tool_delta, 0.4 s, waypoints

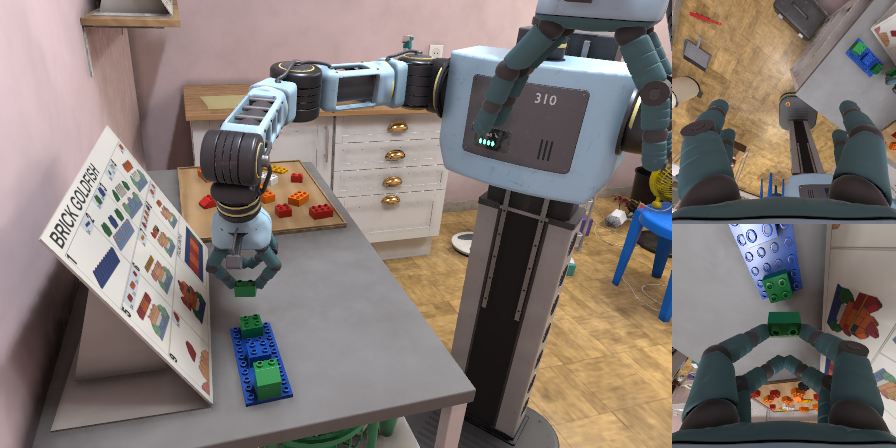R -121 416 652, -1 95 30, -100 1 -5, 25, tips 19 -20 130, 19 21 131, -19 6 125, -19 -5 126. L 197 105 399, 0 100 0, -80 0 60, 112, tips 19 66 131, 19 -66 131, -19 -66 131, -19 66 131. Base. Camera 511, 2 45 89, 100 -4 0

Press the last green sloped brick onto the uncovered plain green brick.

R524497508491500472486t500521492i500468484m500486492r500514492 L500500500500500500500 B500500500
